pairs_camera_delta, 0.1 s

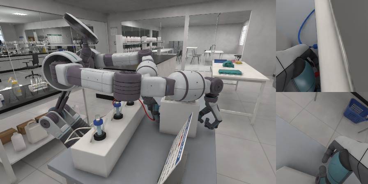R 377 193 846, -45 74 49, 78 60 -18, 2, tips 27 44 130, 26 79 136, 9 54 93. L 130 188 881, 30 93 -20, -6 -19 -98, 1, tips 17 -43 132, 28 -72 135, 9 -56 79. Base. Camera 1360, -2 -94 -33

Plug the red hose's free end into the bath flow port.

R: position x=+6 y=+4 z=+0 rotation rx=-0.6 ry=-0.1 rz=-2.2 grip=+26 thumb thumb_x=-7 thumb_y=-25 thumb_z=+5 index index_x=+0 index_y=+0 index_z=+0 middle middle_x=+0 middle_y=+0 middle_z=+0 | L: position x=-1 y=-2 z=+3 rotation rx=-0.1 ry=+0.2 rz=+0.1 grip=-1 thumb thumb_x=+0 thumb_y=+1 thumb_z=+0 index index_x=-1 index_y=+0 index_z=+0 middle middle_x=+0 middle_y=+0 middle_z=+1 | base forward=+0 left=+0 turn_left=+0.0
